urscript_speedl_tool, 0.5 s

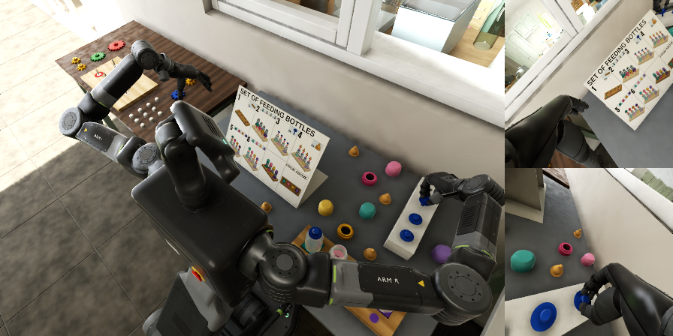R 482 866 471, 0 100 0, -14 0 99, 10, tips 15 30 124, 24 55 126, 6 55 125, -10 41 57, -22 41 51. L -278 681 840, 1 100 0, -88 0 -47, 96, tips 15 12 123, 21 -106 124, 4 -106 125, -13 -107 122, -28 -104 102. Base. Camera 974, -8 81 58, 100 10 0

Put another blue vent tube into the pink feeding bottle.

speedl(in_tool([0.157, -0.064, -0.158, 0.00, -0.01, -0.54]), a=5) # right
rq_move(255) # right
set_thumb([-0.001, 0.005, -0.003]) # right
set_index([0.001, -0.004, -0.002]) # right
set_middle([0.000, -0.004, -0.002]) # right
set_ring([0.000, 0.003, -0.001]) # right
set_little([0.000, 0.000, 0.000]) # right
speedl(in_tool([-0.001, 0.000, 0.000, 0.00, 0.00, 0.00]), a=5) # left
rq_move(0) # left
set_thumb([0.000, 0.000, 0.000]) # left
set_index([0.000, 0.000, 0.000]) # left
set_middle([0.000, 0.000, 0.000]) # left
set_ring([0.000, 0.000, 0.000]) # left
set_little([0.000, 0.000, 0.000]) # left
set_base([0.000, 0.000, 0.000])
